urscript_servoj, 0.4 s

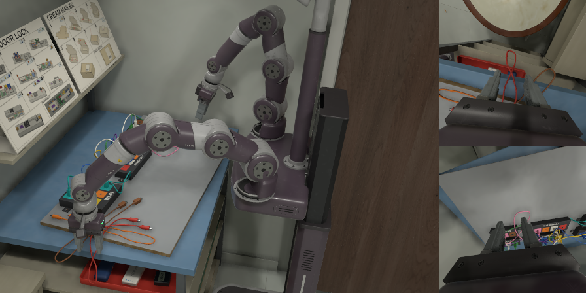R joints 17 -3 9 139 8 22 -19, 335 -259 208, 25 -2 -97, 8 100 0, 36. L joints 25 58 6 70 0 46 -110, 525 400 42, -1 -1 -100, 100 8 -1, 50. Torso joints 747. Base. Camera -16 1422 1074, 13 -85 -51, -98 -19 6
servoj([0.2933, -0.0585, 0.1522, 2.4209, 0.1369, 0.3793, -0.3325]) # right
rq_move(158) # right
servoj([0.4292, 1.0192, 0.1112, 1.2131, 0.0086, 0.8078, -1.9218]) # left
rq_move(120) # left
set_torso([0.747])
set_base([0.000, 0.000, 0.0000])

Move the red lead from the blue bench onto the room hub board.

servoj([0.4262, 1.1126, 0.1362, 1.1634, 0.0035, 0.7322, -1.9153]) # left
rq_move(131) # left
set_base([0.000, 0.000, 0.0002])
